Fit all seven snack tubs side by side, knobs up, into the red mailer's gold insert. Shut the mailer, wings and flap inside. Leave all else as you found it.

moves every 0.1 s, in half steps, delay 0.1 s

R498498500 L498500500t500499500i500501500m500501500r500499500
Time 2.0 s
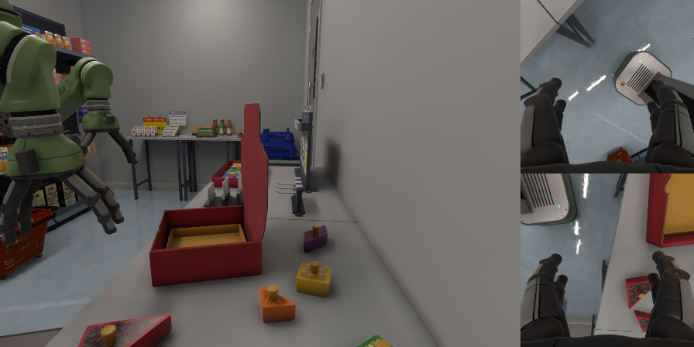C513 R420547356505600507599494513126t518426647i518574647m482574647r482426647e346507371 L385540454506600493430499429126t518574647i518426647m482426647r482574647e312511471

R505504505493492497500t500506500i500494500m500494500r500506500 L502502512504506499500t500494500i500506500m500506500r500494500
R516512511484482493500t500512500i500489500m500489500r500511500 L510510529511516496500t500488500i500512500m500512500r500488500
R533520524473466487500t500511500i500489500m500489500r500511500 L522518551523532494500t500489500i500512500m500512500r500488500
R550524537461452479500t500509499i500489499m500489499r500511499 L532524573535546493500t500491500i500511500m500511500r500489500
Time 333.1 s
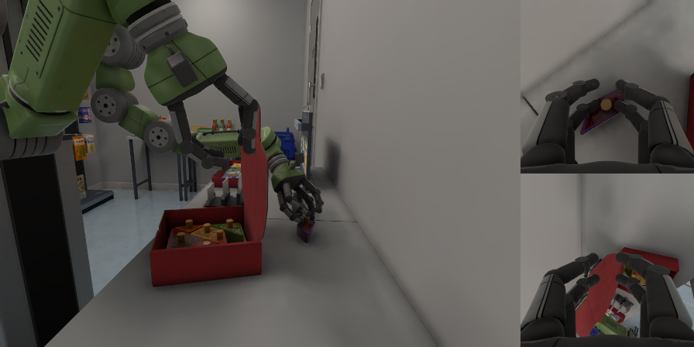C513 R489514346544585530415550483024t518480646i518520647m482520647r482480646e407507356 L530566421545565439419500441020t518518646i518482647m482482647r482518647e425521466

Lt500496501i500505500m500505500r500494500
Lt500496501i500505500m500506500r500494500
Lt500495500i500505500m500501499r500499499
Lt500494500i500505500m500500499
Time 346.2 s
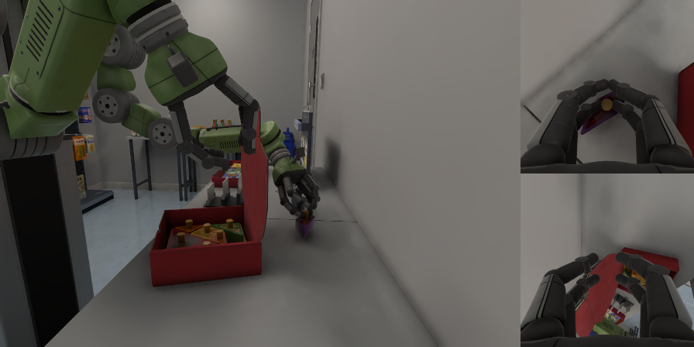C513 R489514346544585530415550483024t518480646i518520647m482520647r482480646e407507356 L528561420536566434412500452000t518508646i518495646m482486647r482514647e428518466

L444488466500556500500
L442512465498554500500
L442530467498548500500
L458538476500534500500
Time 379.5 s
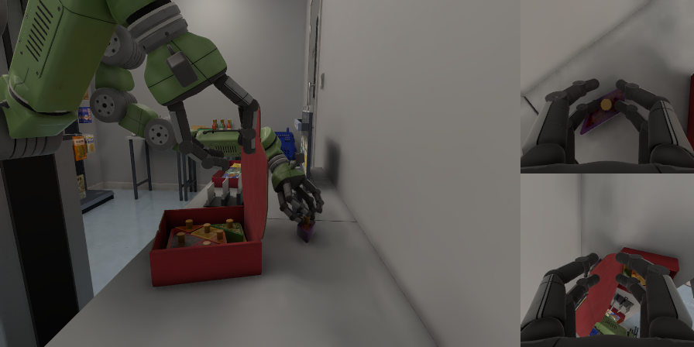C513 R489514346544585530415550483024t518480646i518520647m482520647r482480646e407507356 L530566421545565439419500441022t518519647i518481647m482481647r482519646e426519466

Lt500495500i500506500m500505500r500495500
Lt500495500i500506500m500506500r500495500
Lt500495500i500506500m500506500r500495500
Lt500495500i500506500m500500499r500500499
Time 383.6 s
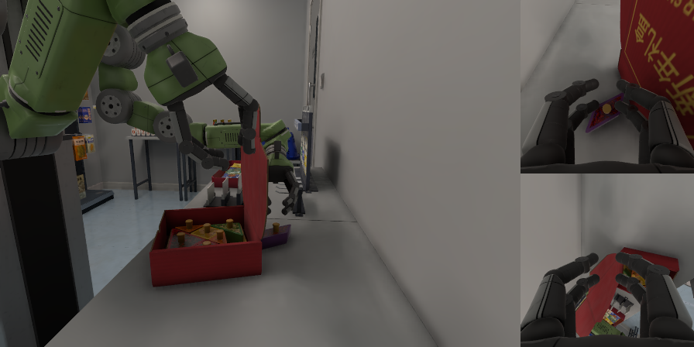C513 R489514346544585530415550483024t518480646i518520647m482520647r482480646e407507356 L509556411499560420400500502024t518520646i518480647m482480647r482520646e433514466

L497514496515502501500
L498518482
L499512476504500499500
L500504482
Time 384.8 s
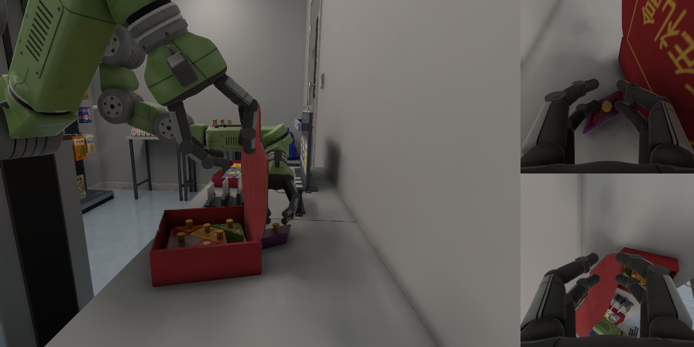C513 R489514346544585530415550483024t518480646i518520647m482520647r482480646e407507356 L509564409497565424400499503024t518520646i518480647m482480647r482520646e434515464

hold
hold
hold
Lt500498500i500503500m500503500r500498500
Lt500496500i500505500m500505500r500496500
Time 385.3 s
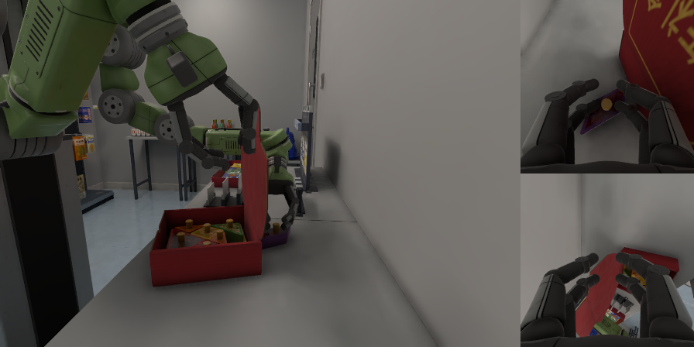C513 R489514346544585530415550483024t518480646i518520647m482520647r482480646e407507356 L509567409497565424400500503024t518520646i518480647m482480647r482520646e434516464

Lt500496500i500505500
Lt500496500i500505500m500505500r500496500
Lt500496500i500505500m500505500r500496500
Lt500496500i500505500m500505500r500496500
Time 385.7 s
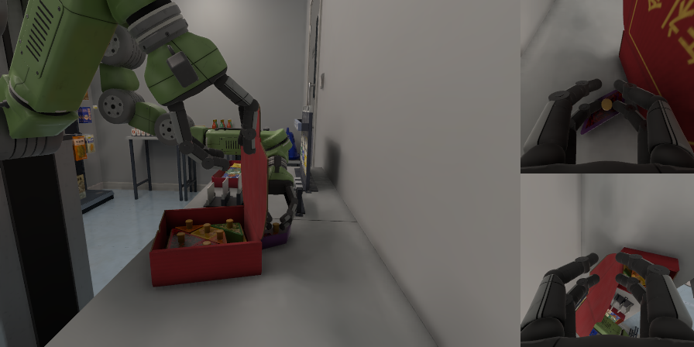C513 R489514346544585530415550483024t518480646i518520647m482520647r482480646e407507356 L509567409497565424400500503015t518516646i518485647m482485647r482516646e434516464

Lt500496500i500505500m500501500r500501500
Lt500496500i500505500m500500499r500501500
Lt500496500i500505500
Lt500496501i500506500
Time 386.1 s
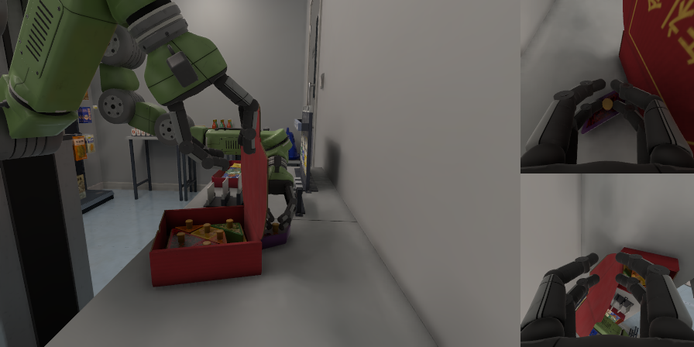C513 R489514346544585530415550483024t518480646i518520647m482520647r482480646e407507356 L509567409497565424400500503005t518511646i518490647m482486647r482517647e434516464

Lt500496500
Lt500495500
L498494502t500497498i500505497m500505498r500494498
L503482504500494500500i500506497
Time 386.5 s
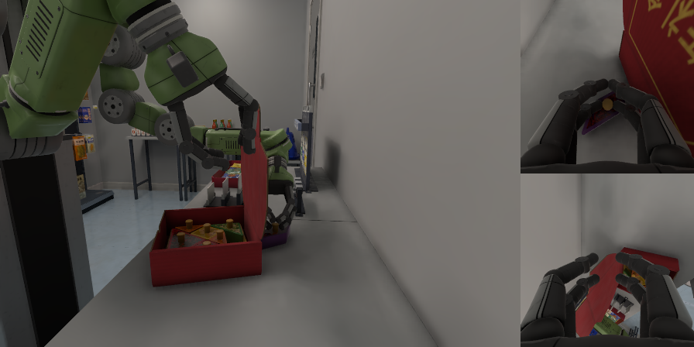C513 R489514346544585530415550483024t518480646i518520647m482520647r482480646e407507356 L509567409497565424400500503000t518508647i518494648m482486646r482517647e434516464

L510468508500486500500
L526464517500470500500
L542468528500456500500
L554482534500448500500
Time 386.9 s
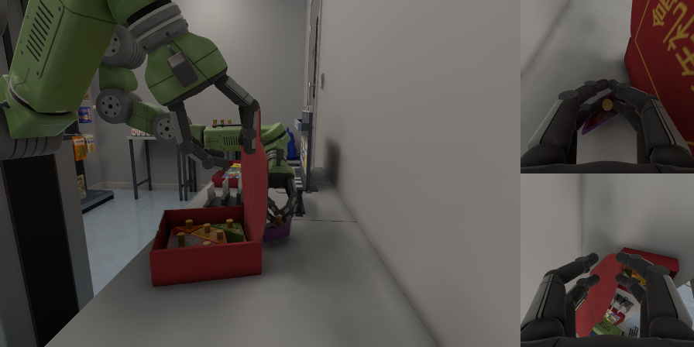C513 R489514346544585530415550483024t518480646i518520647m482520647r482480646e407507356 L512562411506565424400499492000t518508646i518495647m482486646r482515646e431515465

L558494537500446500500
L558510537500448500500
L556520534502452498500
L535532524502464498500
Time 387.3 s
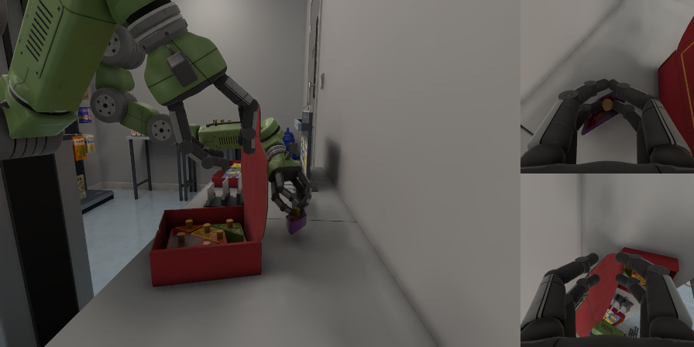C513 R489514346544585530415550483024t518480646i518520647m482520647r482480646e407507356 L525560418532565432410499456000t518508646i518495647m482486646r482515646e427516466

L515532511500478498500
L503522504500488500500
Lt500498499i500504498
L498498500
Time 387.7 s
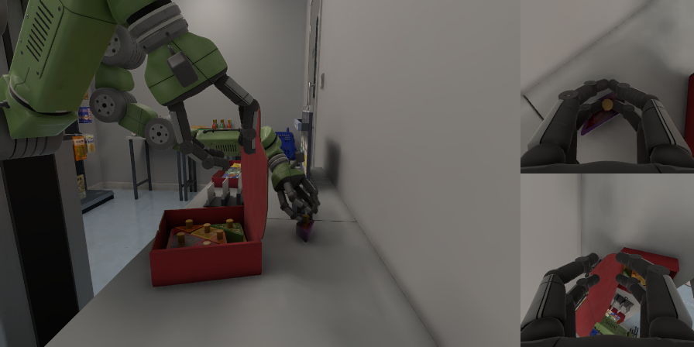C513 R489514346544585530415550483024t518480646i518520647m482520647r482480646e407507356 L530566422545566439420499440000t518508646i518495647m482486646r482515646e425519466

hold
hold
hold
hold
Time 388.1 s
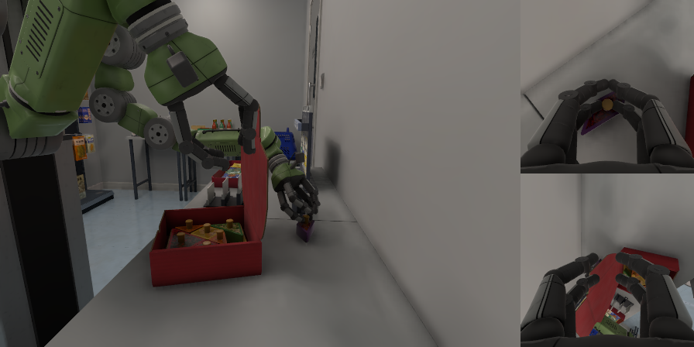C513 R489514346544585530415550483024t518480646i518520647m482520647r482480646e407507356 L530566422545566439420499440000t518508646i518495646m482486646r482515646e425519466

hold
Li500503498m500504499
Lt500501499i500499499m500502499r500498499
Lt500508500i500490500m500497500r500502500
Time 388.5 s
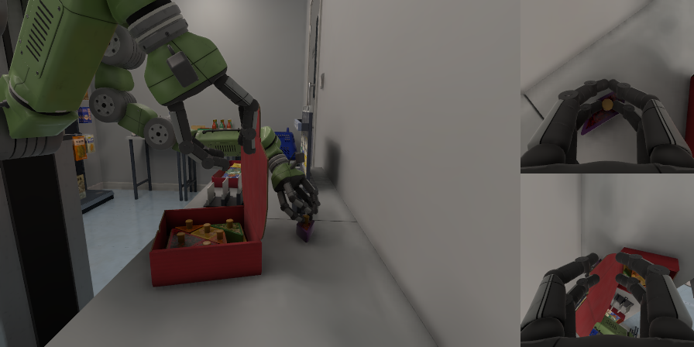C513 R489514346544585530415550483024t518480646i518520647m482520647r482480646e407507356 L530566422545566439420499440000t518508646i518495646m482486646r482515646e425519466

Lt500512500i500485500m500494500r500505500
Lm500494501
hold
L498498500
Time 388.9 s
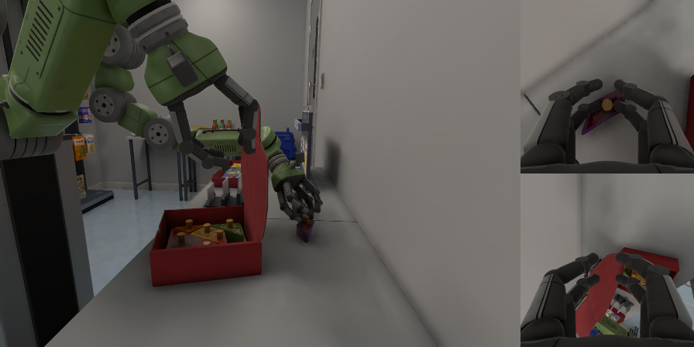C513 R489514346544585530415550483024t518480646i518520647m482520647r482480646e407507356 L530566422545566439420499440019t518518646i518483646m482482646r482519646e425519466

L498484500
L498468500
L500452498500502498500
L499450496500504498500
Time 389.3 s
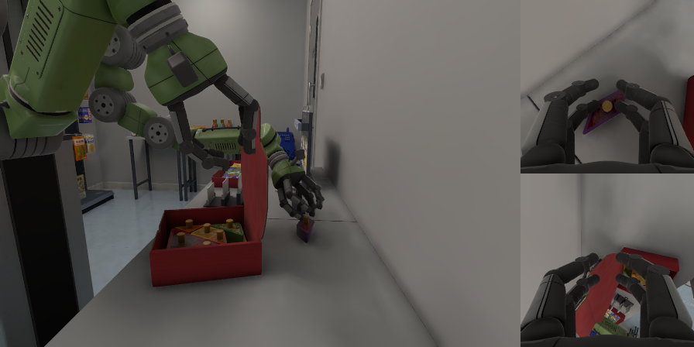C513 R489514346544585530415550483024t518480646i518520647m482520647r482480646e407507356 L530563422545566439420500440024t518520646i518480646m482480647r482520646e425518466

L502468491500504498500
L504494489500504500500
L500512498
L494516511
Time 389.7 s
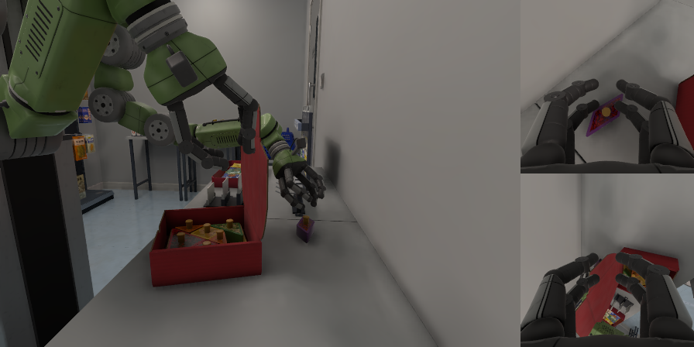C513 R489514346544585530415550483024t518480646i518520647m482520647r482480646e407507356 L531557420544565438419500442025t518520646i518480646m482480647r482520646e426516465

L493512514
hold
hold
hold
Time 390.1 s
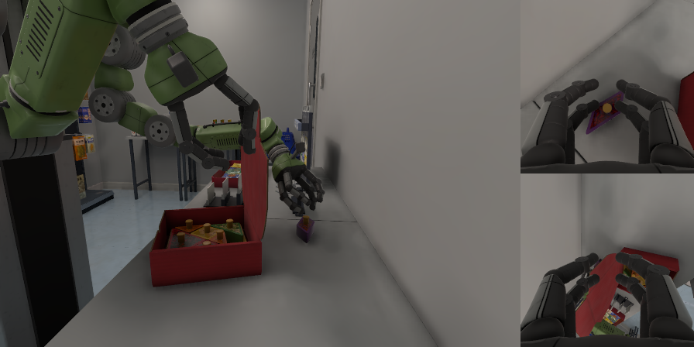C513 R489514346544585530415550483024t518480646i518520647m482520647r482480646e407507356 L530559422544565438418500442025t518520646i518480646m482480647r482520646e426517466

L498514500
L498528498
L498534498
L498526500
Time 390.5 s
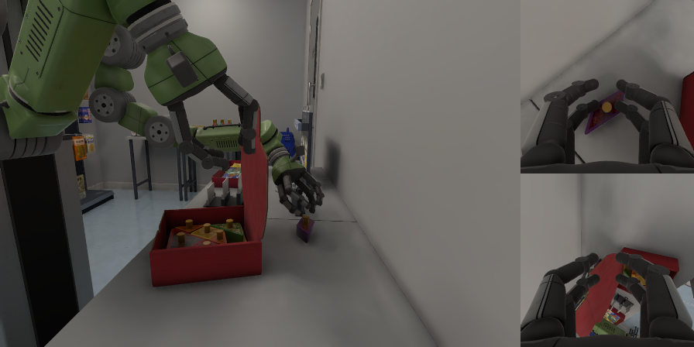C513 R489514346544585530415550483024t518480646i518520647m482520647r482480646e407507356 L530563421544565438418500442025t518520646i518480646m482480647r482520646e426518466

L498516502
hold
hold
hold
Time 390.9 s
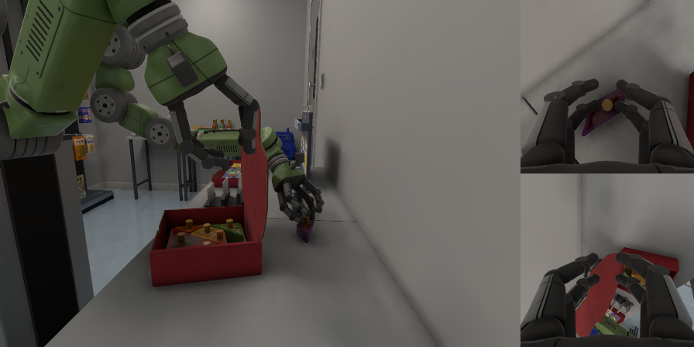C513 R489514346544585530415550483024t518480646i518520647m482520647r482480646e407507356 L530566422544565438418500442025t518520646i518480646m482480647r482520646e426519466

Lt500496500i500504500m500506499r500496500
hold
Lr500496500
Lt500496500i500504500m500505500r500496500
Lt500496500i500504500r500496500
Li500504500m500499500r500501500
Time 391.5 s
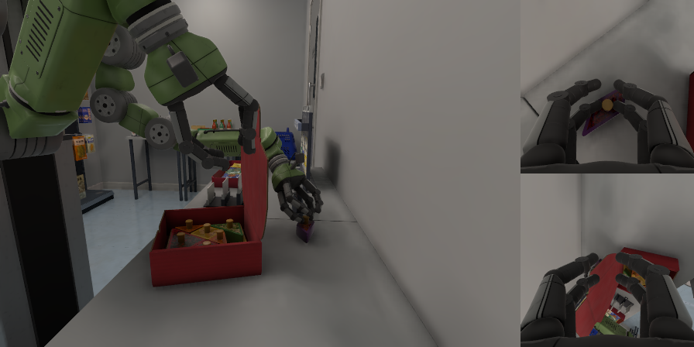C513 R489514346544585530415550483024t518480646i518520647m482520647r482480646e407507356 L530566422544565438418500442016t518516646i518484646m482485646r482516646e426519466

Lt500496501i500504501r500501500
Lt500496501i500504501
Lt500496500i500505500
Lt500494500i500506500
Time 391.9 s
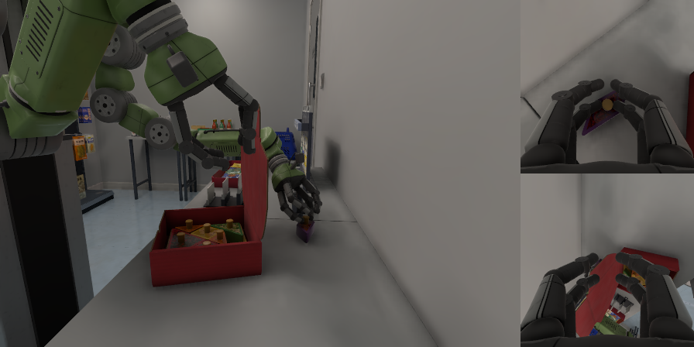C513 R489514346544585530415550483024t518480646i518520647m482520647r482480646e407507356 L530566422544565438418500442007t518511647i518488647m482484646r482517647e426519466

Lt500495500i500506500
Lt500497499i500504498m500504499r500495499
Lt500494497i500509496m500510497r500489497
Lt500496498i500506497m500507499r500492498
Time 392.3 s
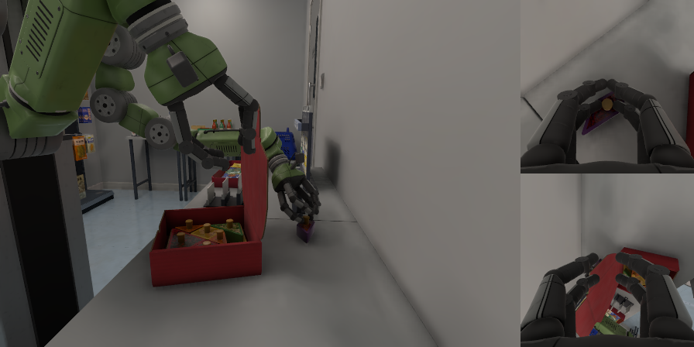C513 R489514346544585530415550483024t518480646i518520647m482520647r482480646e407507356 L530566422544565438418500442000t518506647i518493647m482485646r482516647e426519466

L496490499500504500500m500506499
L495476497500510500500
L484466489500522500500m500506498
L464464471500538500500
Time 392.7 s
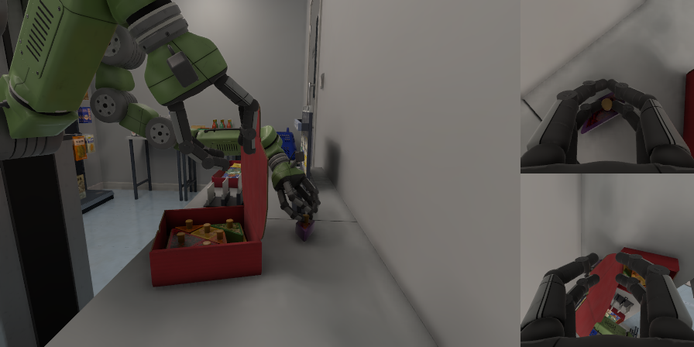C513 R489514346544585530415550483024t518480646i518520647m482520647r482480646e407507356 L530565421542565437416500445000t518506647i518493647m482486647r482514647e427518466

L449472459500550500500
L443484458500554500500
L440500465500554500500t500497498i500505498
L439516469500554500500
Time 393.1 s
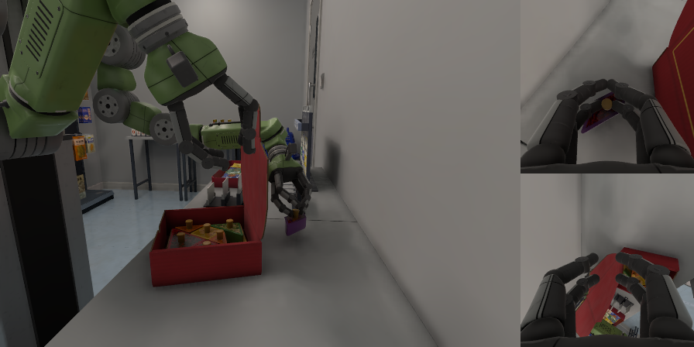C513 R489514346544585530415550483024t518480646i518520647m482520647r482480646e407507356 L520559414520565427404501473000t518506647i518493647m482486647r482514647e430515465

L449528478500544500500
L467532488500526500500
L483526495500512502500t500497499
L492512500
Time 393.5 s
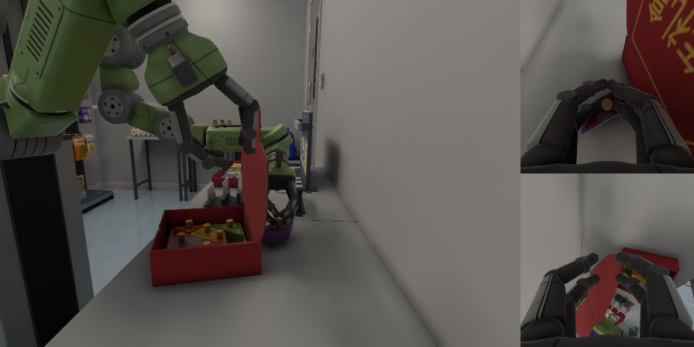C513 R489514346544585530415550483024t518480646i518520647m482520647r482480646e407507356 L510565409499566425400501503000t518506646i518493647m482486647r482514647e434515464

Lt500498499i500504498
hold
hold
hold
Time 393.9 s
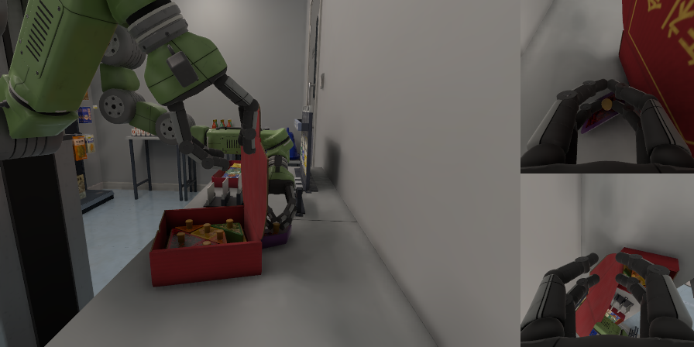C513 R489514346544585530415550483024t518480646i518520647m482520647r482480646e407507356 L509566409497566425400500505000t518506646i518494646m482486647r482514647e435515464

Lt500499499i500502499m500505498r500495499
Lt500505500i500495500m500501499r500500499
Lt500512500i500488500m500496499r500504499
Lt500514501i500486501m500494500r500505500
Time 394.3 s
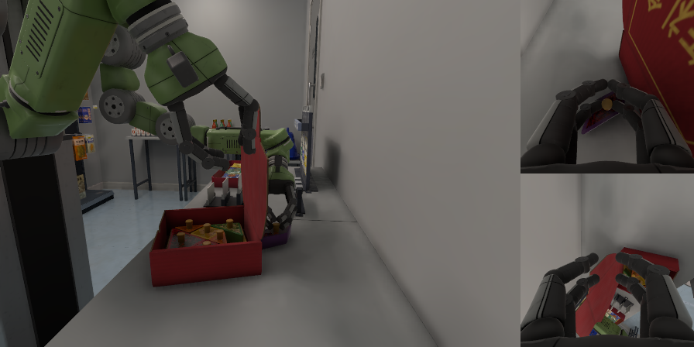C513 R489514346544585530415550483024t518480646i518520647m482520647r482480646e407507356 L509566409497566425400500505000t518508646i518493646m482486647r482515647e435515464

Lt500510500m500494500r500505500
Lt500504500m500496500
Li500498500m500499500
Lt500499500i500500499
L498492500
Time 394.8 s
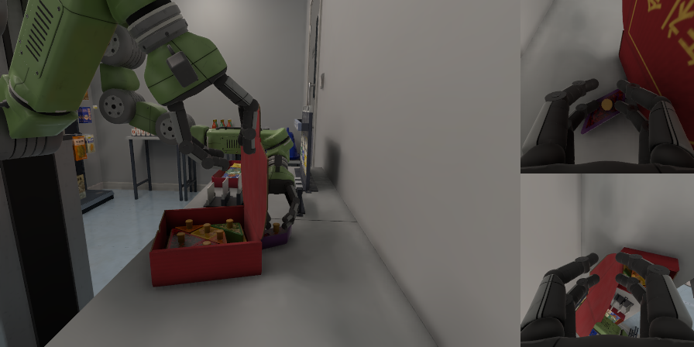C513 R489514346544585530415550483024t518480646i518520647m482520647r482480646e407507356 L509566409497566425400500505026t518521646i518479647m482480646r482520646e435515464

L498478500
L503466505r500499500
L510456510
L508458509498500500500
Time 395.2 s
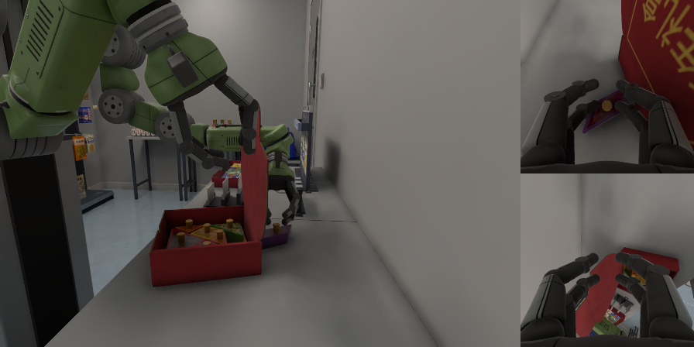C513 R489514346544585530415550483024t518480646i518520647m482520647r482480646e407507356 L509563409497566425400500504024t518520646i518480646m482480646r482520646e435514464

L496472499496498501500
L487492495498498500500
L489510494
L493516497502500500500
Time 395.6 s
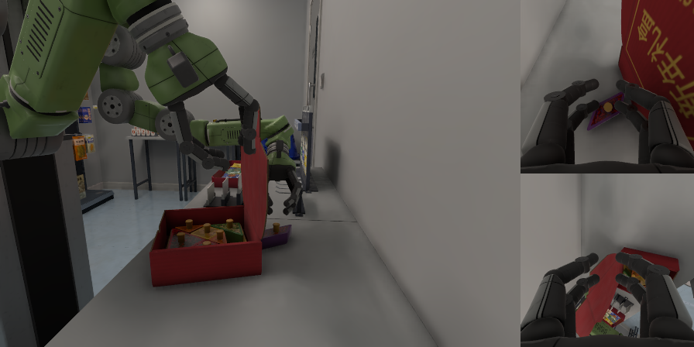C513 R489514346544585530415550483024t518480646i518520647m482520647r482480646e407507356 L509557409497565424400500503024t518520646i518480646m482480646r482520646e434512464

L498512498
hold
hold
hold
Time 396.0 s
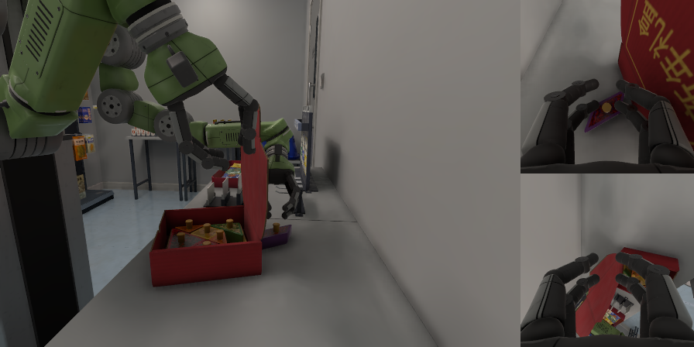C513 R489514346544585530415550483024t518480646i518520647m482520647r482480646e407507356 L509559409497566425400500503024t518520646i518480646m482480646r482520646e434513464

L498512500
L498526500
L498532500
L498528500500498498500
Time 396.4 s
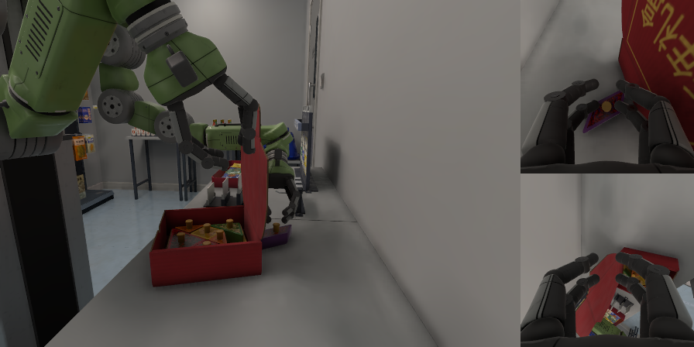C513 R489514346544585530415550483024t518480646i518520647m482520647r482480646e407507356 L509563409497566424400500503024t518520646i518480646m482480646r482520646e434514464

L498516500
hold
L498498500
hold
Lt500498500i500502500m500502500r500498500
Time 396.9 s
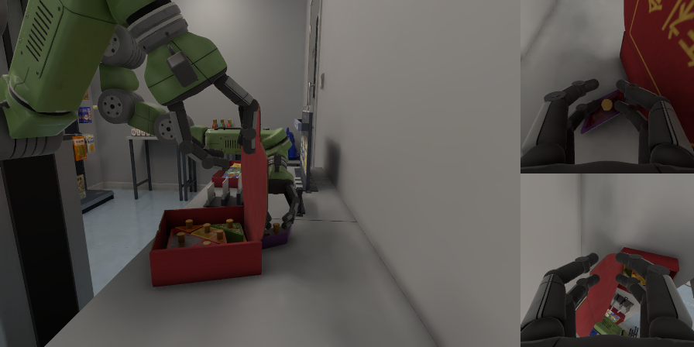C513 R489514346544585530415550483024t518480646i518520647m482520647r482480646e407507356 L509566409498565424400501503024t518520646i518480646m482480646r482520646e434515464

Lt500495500i500504500m500504500r500496500
Lm500504500r500496500
Lt500495500i500504500m500504500r500496500
Lt500495500i500504500m500504500r500496500
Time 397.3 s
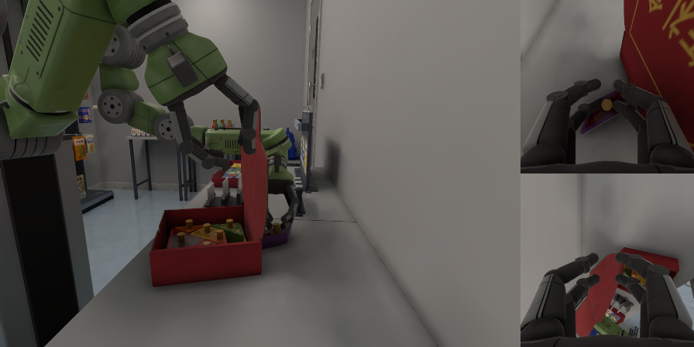C513 R489514346544585530415550483024t518480646i518520647m482520647r482480646e407507356 L509566409498565424400501503016t518515646i518483646m482483646r482516646e434515464

Li500504500m500505500r500495500
Lt500495500i500504500m500499500r500501500
Lt500495500i500504500m500499499r500501499
Li500504500m500499499r500501499
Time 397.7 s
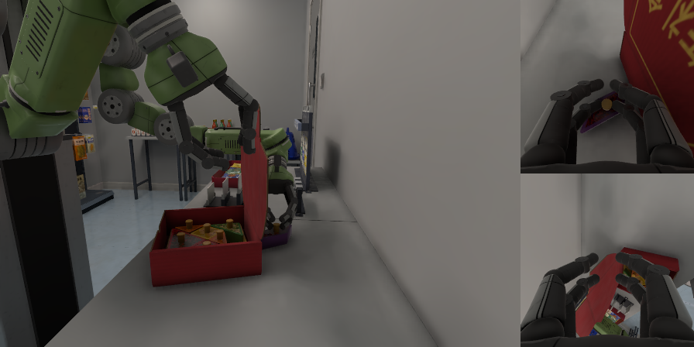C513 R489514346544585530415550483024t518480646i518520647m482520647r482480646e407507356 L509566409498565424400501503006t518510646i518488646m482484647r482516647e434515464

Lt500495500i500504500
Li500504500
Li500504500
Li500505500
Lt500497499i500503499m500503500r500497500
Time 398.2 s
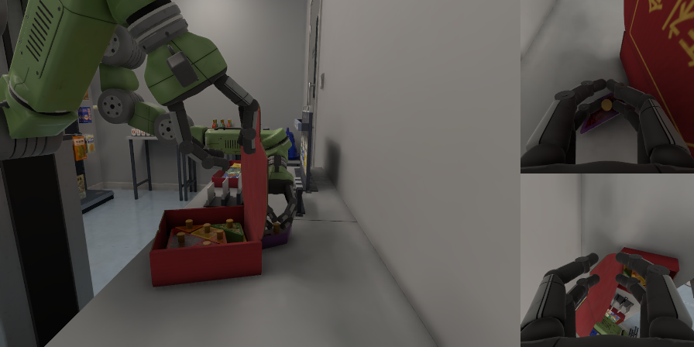C513 R489514346544585530415550483024t518480646i518520647m482520647r482480646e407507356 L509566409498565424400501503000t518505647i518491647m482483646r482516646e434515464

L498496502t500495498i500505498m500505499r500495499
L503482504500494500500t500499499i500504499m500504500r500496500
L510468508500486500500t500497499i500505498m500503499r500497499
L526464517500472500500t500496498i500507497m500504498r500496498
L542470528500458500500
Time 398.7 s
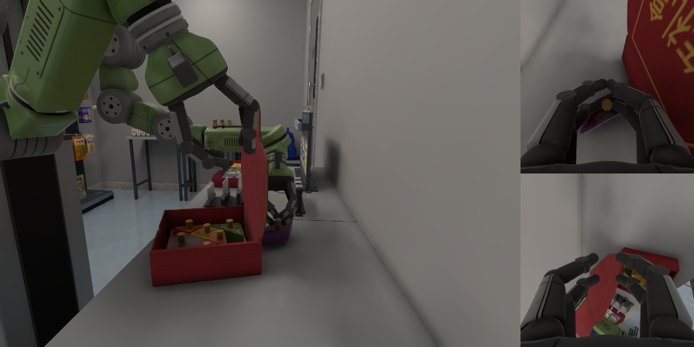C513 R490514346544585530415550483024t518480646i518520647m482520647r482480646e407507356 L510563409502566424400501498000t518505647i518492647m482485647r482515647e432515464

L554482536500450500500
L558494537500446500500
L558508537500448498500
L554520536500452498500i500506498
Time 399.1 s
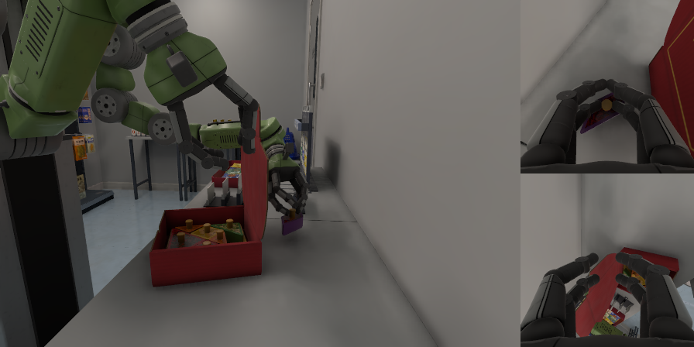C513 R489514346544585530415550483024t518480646i518520647m482520647r482480646e407507356 L521559416526566429406500465000t518505647i518493647m482485646r482515646e428516466

L536530525500464500500t500497498i500505498
L515534511500478500500
L502522502
L498508500
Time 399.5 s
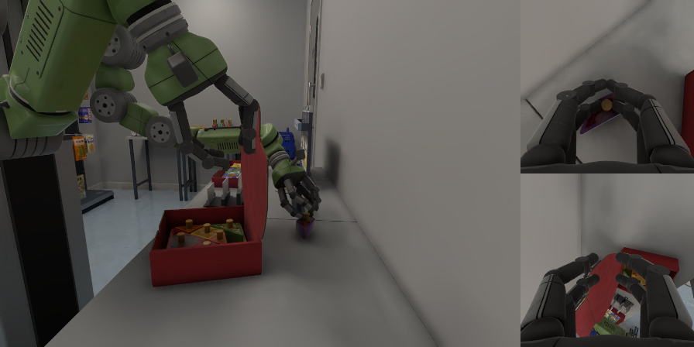C513 R489514346544585530415550483024t518480646i518520647m482520647r482480646e407507356 L530565422543565438418500442000t518505646i518493647m482485646r482515646e426518466

hold
hold
hold
Lt500499499i500503498m500503499r500497499
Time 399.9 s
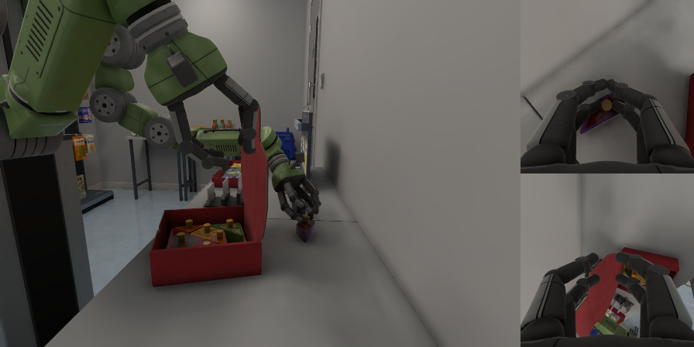C513 R489514346544585530415550483024t518480646i518520647m482520647r482480646e407507356 L530566422544565439419500442000t518505646i518493647m482485646r482515646e426518466

Lt500506500i500496499m500500499r500501500
Lt500513500i500488500m500496500r500504500
Lt500515501i500486501m500496501r500505501
Lt500510500i500489501m500496501
